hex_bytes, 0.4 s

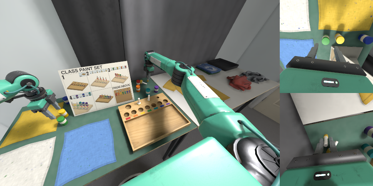R 80 481 773, 0 100 0, 39 0 -92, 21. L -466 421 313, 0 100 1, -22 -1 97, 56. Base. Camera 532, 0 66 75, 100 0 0

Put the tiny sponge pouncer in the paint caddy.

7F97F180D7F7801800D6B8008008008008008007E2800800800
